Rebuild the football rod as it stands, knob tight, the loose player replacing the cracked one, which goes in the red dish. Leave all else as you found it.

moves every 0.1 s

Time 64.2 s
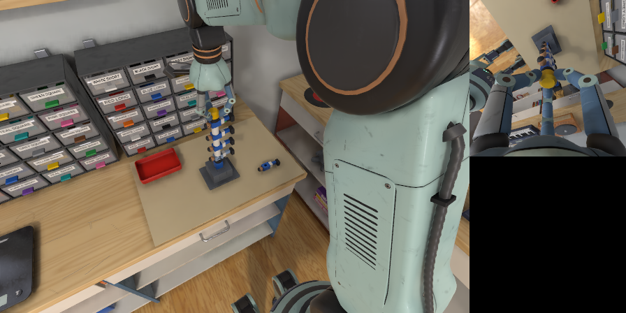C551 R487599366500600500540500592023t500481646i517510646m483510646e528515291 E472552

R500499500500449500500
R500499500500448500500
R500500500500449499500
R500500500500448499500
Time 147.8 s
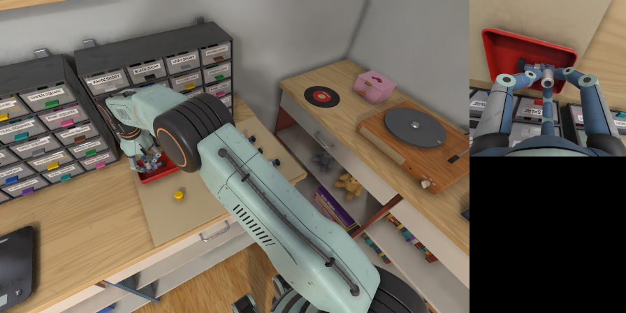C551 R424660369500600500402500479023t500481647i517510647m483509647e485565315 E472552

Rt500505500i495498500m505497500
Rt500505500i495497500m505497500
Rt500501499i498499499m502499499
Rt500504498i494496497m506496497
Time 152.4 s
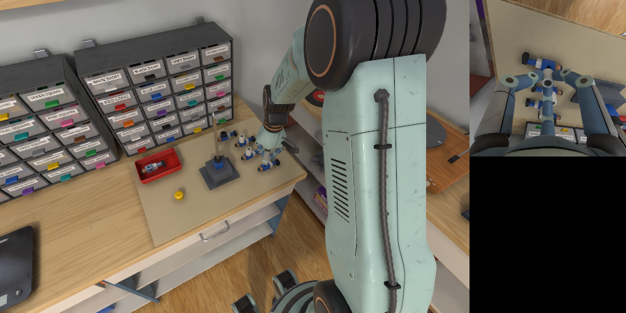C551 R530656372500600500402500479016t500484646i514508646m487508647e535527313 E472552

hold
hold
hold
R500504499
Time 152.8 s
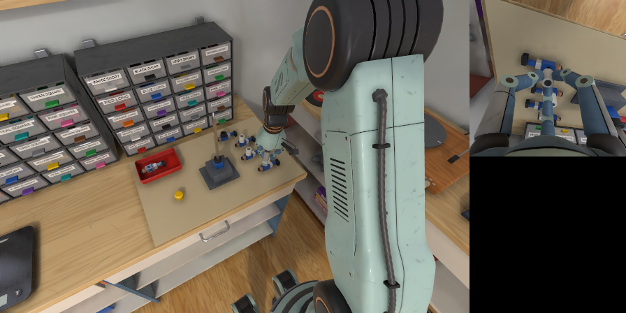C551 R530656372500600501402500479016t500484646i514508646m487508647e535528314 E472552

R500509498
R499510498
R499508499
R500504500
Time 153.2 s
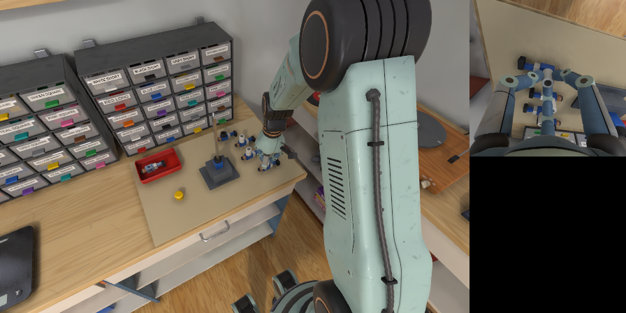C551 R530660371500600500402500479016t500484646i514508646m487508647e535529315 E472552

hold
hold
Rt500505498i493496497m507495496
Rt500502499i498499499m503498499
Rt500499500i501501500m499501500
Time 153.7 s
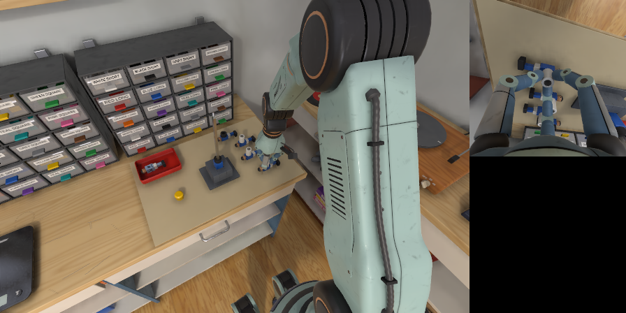C551 R530660371500600500402500479017t500483646i514508647m486507647e535529315 E472552

Rt500497500i503502500m497502500
Rt500495500i504502500m496503500
Rt500490500i508504500m491505500
Rt500493500i506503500m493504500
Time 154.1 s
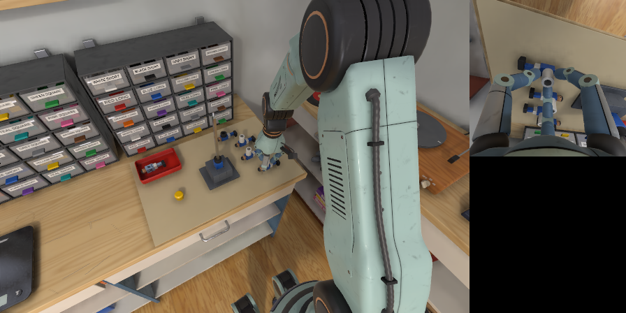C551 R530660371500600500402500479030t500476646i520511647m480511647e535529315 E472552

hold
hold
hold
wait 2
R500495500t500502500i497498499m504498499
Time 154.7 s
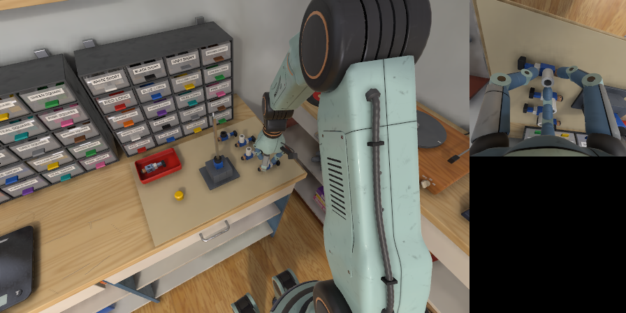C551 R530660371500600500402500479036t500474646i522513647m477513647e535529315 E472552

R500488500t500505498i492496497m508496497
R500480500t500502500i497499499m503498499
R501476500t500504499i495497498m505497498
R506480503499500502500t500499501i503502501m497502501
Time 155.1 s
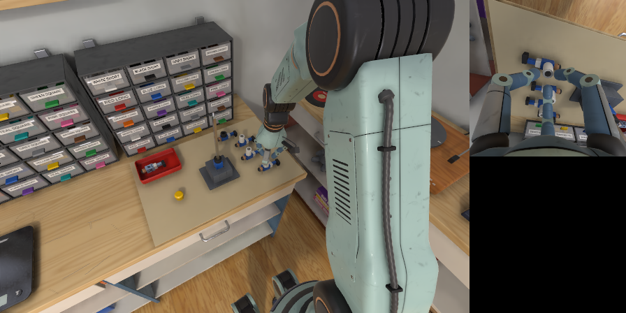C551 R530652371500600501402500479026t500477646i517510645m482510645e536525311 E472552

R512490506498500503500i503502502
R520501510497500505500t500498501i504502502
R525508513496500506500m498501501
R521509511497500505500
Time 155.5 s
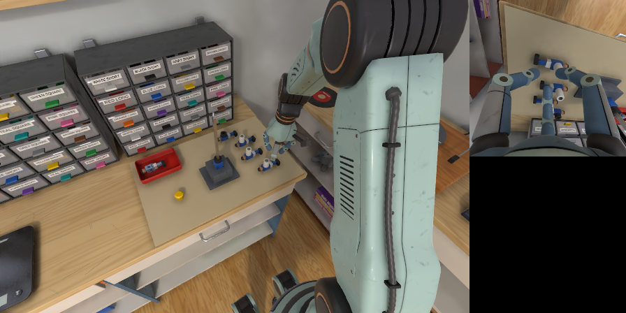C551 R538651375492600496403492479031t500476646i520512647m480512646e541528314 E472552

R514506507498500503500
R507503503499500502500
hold
R500500500
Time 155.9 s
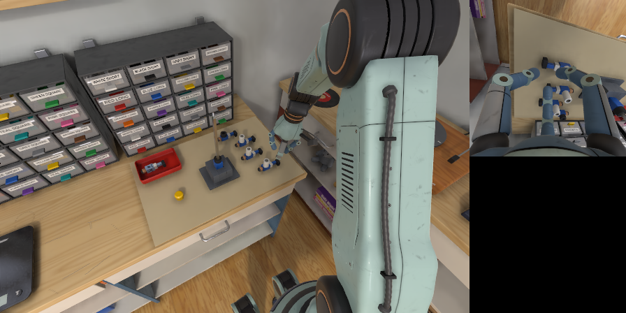C551 R541653377489599494403488479032t500476647i520512647m479512646e543530317 E472552

hold
hold
R500504500
R500509500
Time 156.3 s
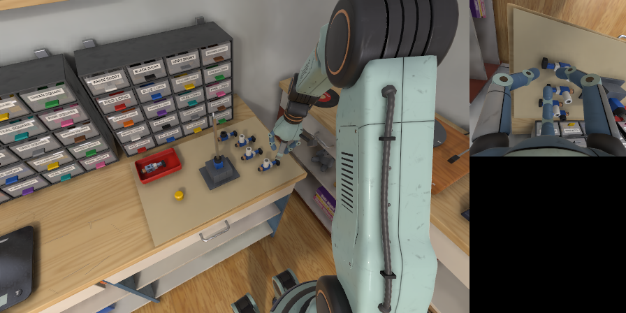C551 R541654377489599494403488480032t500476647i520512647m479512646e543530318 E472552

R499517500
R499522500
R500523500
R500521500
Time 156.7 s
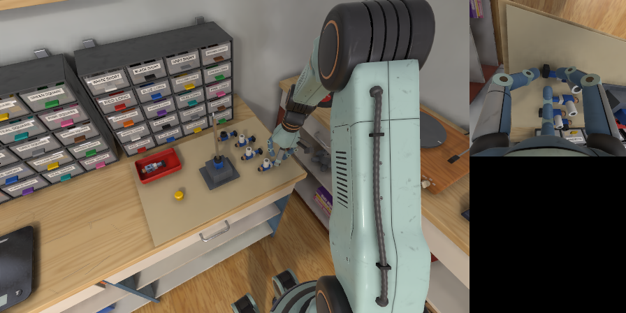C551 R541663377489599494403488480032t500476647i520512647m479512646e543534322 E472552

R500516500
R500510500
R500505500
hold
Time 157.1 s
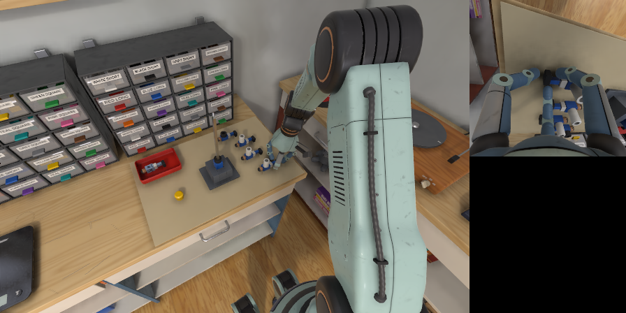C551 R541667377489599494403488480032t500476647i520512647m479512646e543537324 E472552

hold
Rt500505500i496497500m504498500
hold
Rt500505500i495497500m504498500
Rt500505500i495498500m504497500
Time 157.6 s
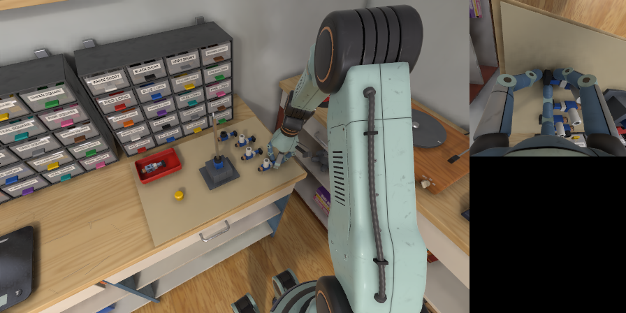C551 R541667377489599495403488480022t500481647i516509647m483510647e543537324 E472552

Rt500505500i495498500m504497500
Rt500505500i495498500m504497500
Rt500505500i495497500m505498500
Rt500501500i499499500m505498500
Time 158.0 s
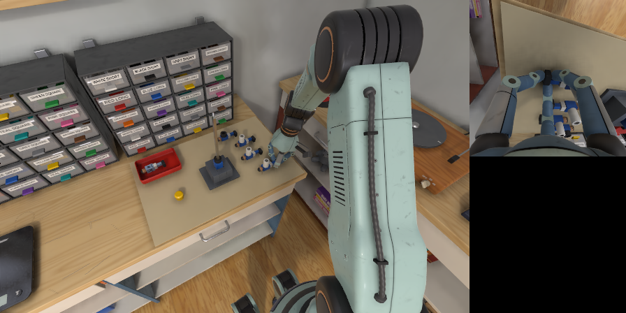C551 R541667377489599495403488480014t500486647i513508648m486508647e543537324 E472552

Rt500503498i495497497m504498498
Rt500509495i488493492m511494493
Rt500515492i481489488m517490489
Rt500515492i481489487m518490488
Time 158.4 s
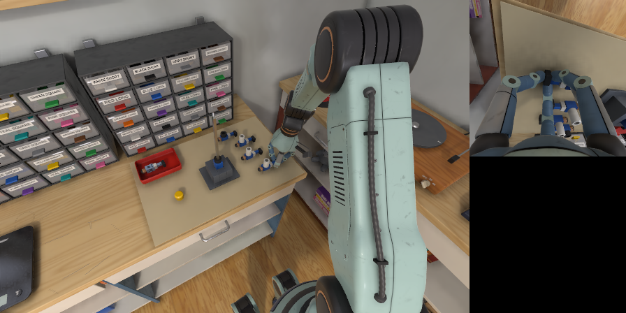C551 R541667377489599494403488480010t500487646i511507646m488507646e543537324 E472552

Ri481489488
hold
hold
R500494500
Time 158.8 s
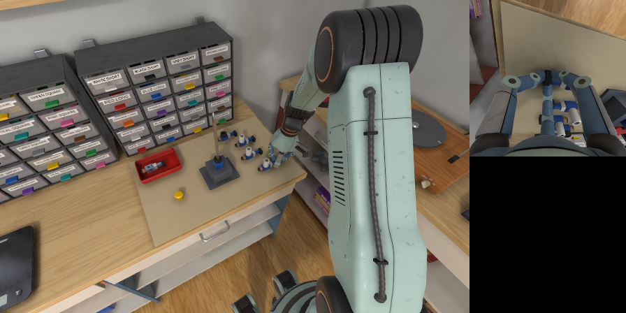C551 R541667377489599494403488480010t500488646i511507646m488506646e543537324 E472552

R500487500
R499476499
R498465499
R493457499
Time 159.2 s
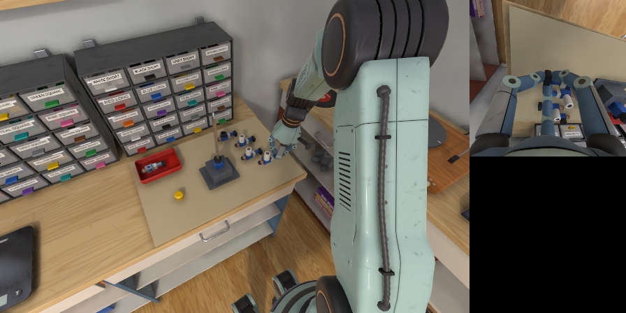C551 R540654376489599495403488480010t500488646i511507646m488506646e543532319 E472552

R487453498499500499500
R483451497
R480451497
R480451497
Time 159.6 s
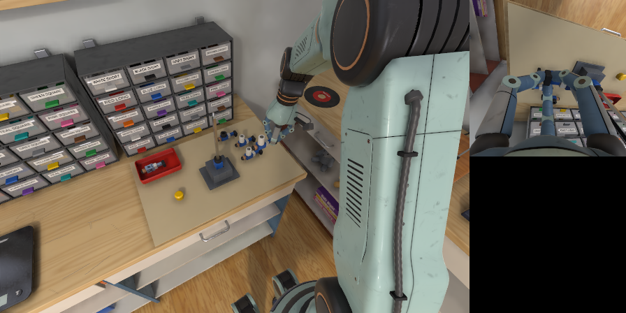C551 R532633375490599494403489480010t500488646i511507646m488506646e540522307 E472552

R479450498500500500500
R479451497
R479451497499500499500
R479451497
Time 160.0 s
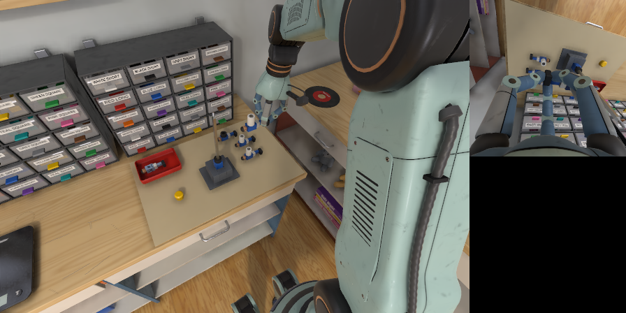C551 R523610374491599494403490480010t500488646i511507646m488506646e538517298 E472552

R479452497
R477454497
R473458497500501500500i482488489
R470470496500501499500
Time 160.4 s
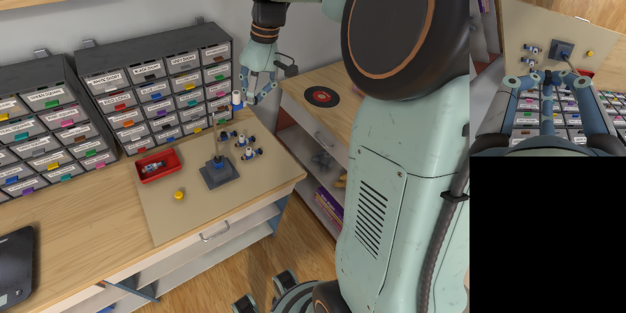C551 R512591373492600495402491480010t500488646i511507646m488506646e536514292 E472552

R468482496499500499500
R470495497
R474505498
R484510498500500500500
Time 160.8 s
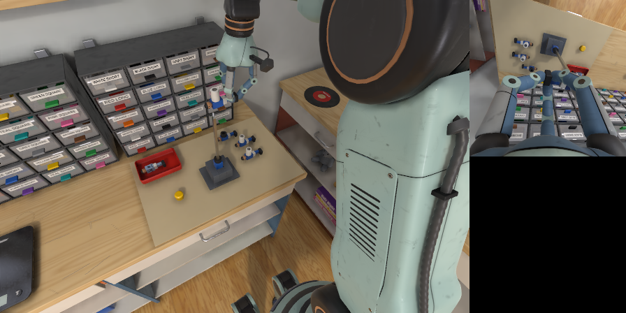C551 R500590371493600494402492480010t500488646i511507646m488506646e533515293 E472552

R493511499
R499507500
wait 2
R500500500
hold
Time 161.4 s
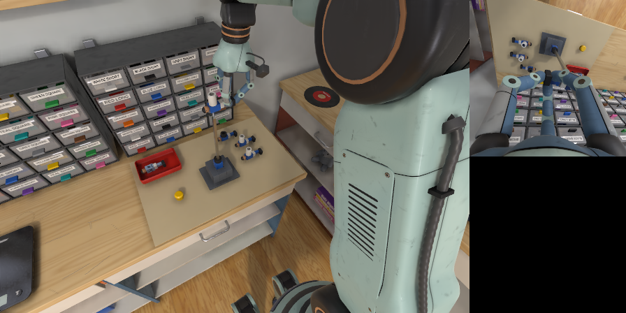C551 R499592371493600494402492480010t500488646i511507646m488506646e532516294 E472552

R499503500500500501500
R499505500
R500506500500500501500
R500507500
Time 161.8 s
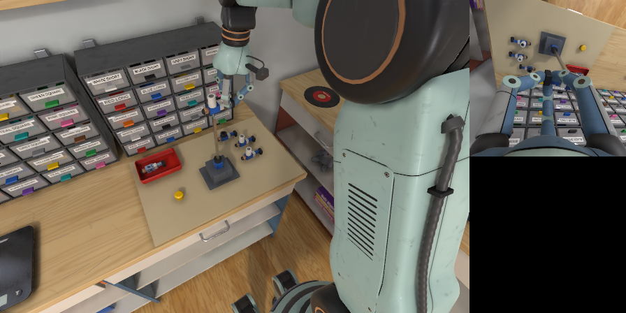C551 R499594371492600494402491480010t500488646i511507646m488506646e532516294 E472552

R500506500
R499505500
R500503500
R500501500
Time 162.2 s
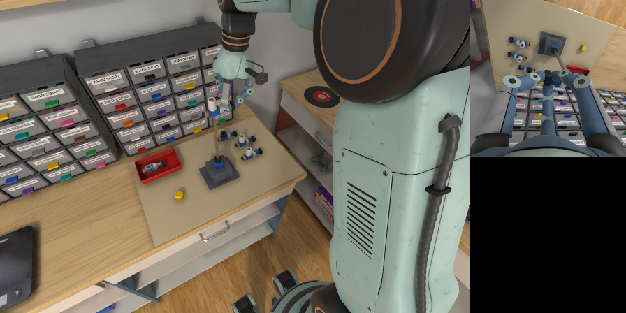C551 R499596371492599494402491480010t500488646i511507646m488506646e532516294 E472552

Ri482488488m517491490
hold
R500501500
R500504500
R500509500499500501500
R500513500
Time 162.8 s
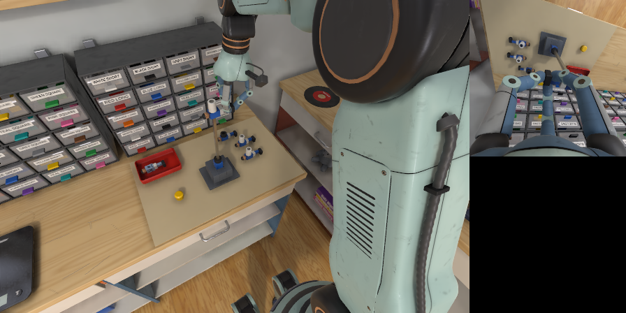C551 R499598371491599493402490480010t500488646i511507646m488506646e532516295 E472552

R500515501
R500518501500499500500
R500522500
R500528500
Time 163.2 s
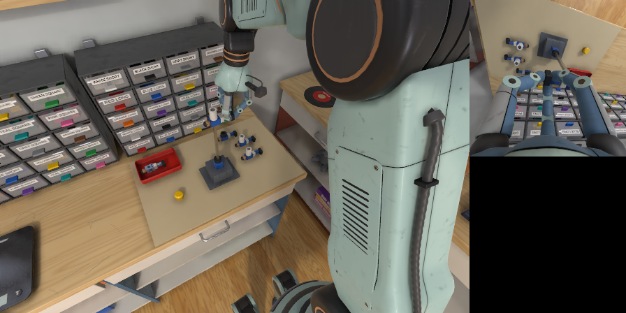C551 R499607371491599493403490480010t500488646i511507646m488506646e531517297 E472552

R500532500
R500534500
R500535500
R500534500
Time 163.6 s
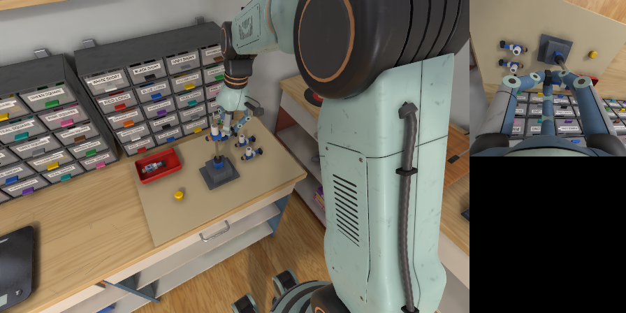C551 R499622371491599493403490480010t500488646i511507646m488506646e530520302 E472552

R500534500
R500534500
R500533500
R500528500
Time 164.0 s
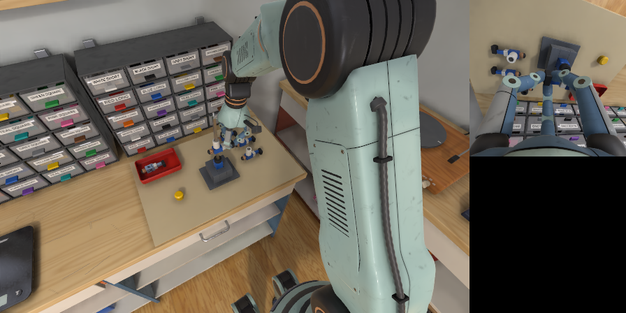C551 R499637371491599492403490480010t500488646i511507646m488506646e528525307 E472552

R500521500
R500514500
R500509500
R500505500
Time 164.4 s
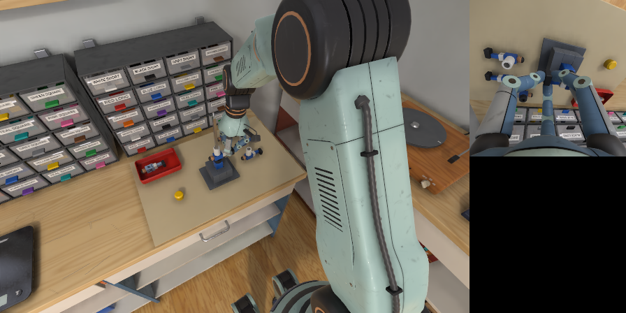C551 R499644371491599493403490480010t500488646i511507646m488506646e526527310 E472552

Rt501514493i482487487m516491490
hold
hold
Rt500507497i490493495m509495496
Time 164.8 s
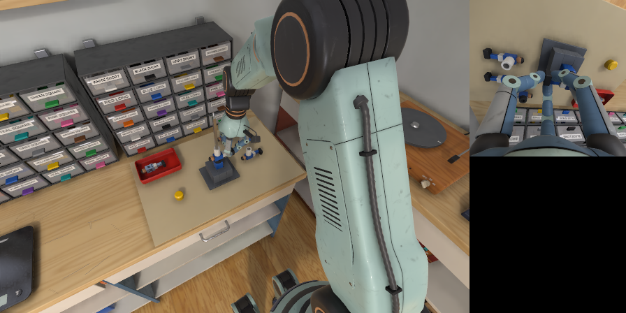C551 R499644371491599493403490480010t500487646i511507646m488506646e526528311 E472552

Rt500501500i500500501m501500500
Rt500498500i502501500m498501500
Rt500496499i503502499m497502499
Rt500491499i508505499m492505499
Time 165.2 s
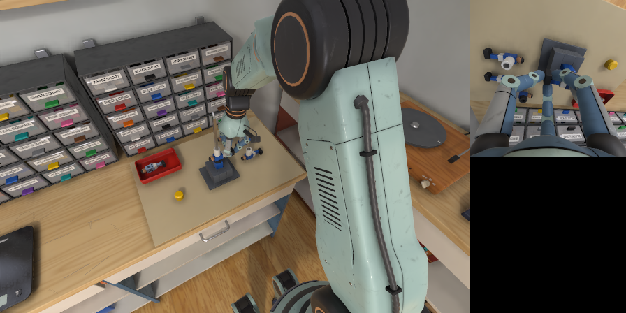C551 R499644371491599493403490480015t500485646i513508647m486507646e526528311 E472552

Rt500490500i509505499m492505500
Rt500493500i507504500m495504501
Ri503501500
hold
hold
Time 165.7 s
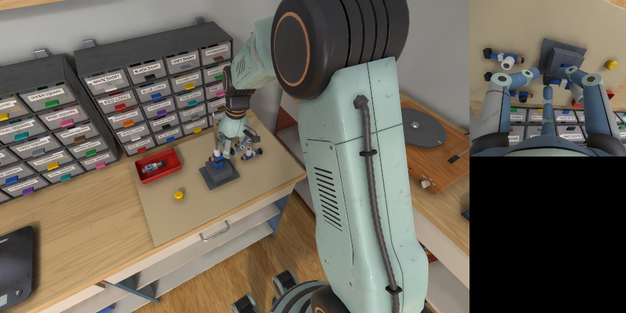C551 R499644371491599493403490480032t500476646i521512646m479512646e526528311 E472552

R500494500
R501488500
R505481502
R509476505
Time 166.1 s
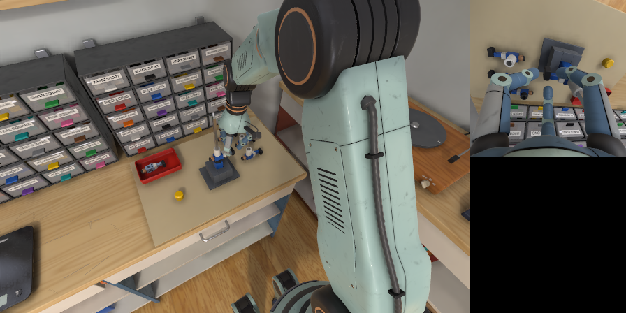C551 R499639372491599493403490480032t500476646i521512646m480512646e528526309 E472552

R513481508
R517493511
R522508515
R527520519500499501500
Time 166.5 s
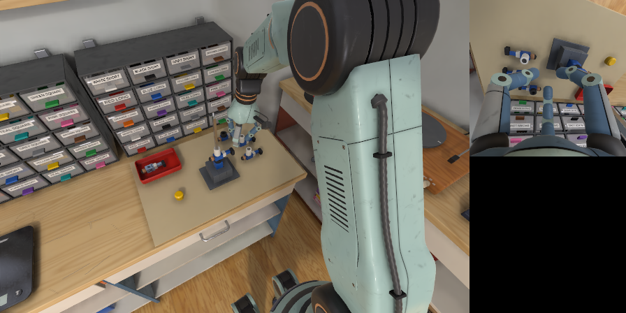C551 R507636377491599493403490480032t500476646i521512646m480512646e530526310 E472552

R531527523501499501500
R532529524
R529527521501499500500
R525523518
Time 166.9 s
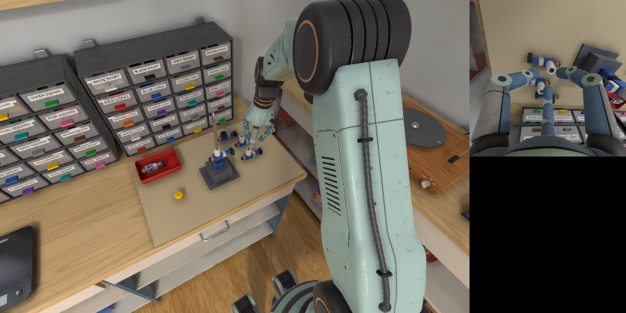C551 R520648386490599493403488478032t500476646i521512646m480512646e535534320 E472552

R518516513501499500500
R511509508
R505504503501500500500
hold
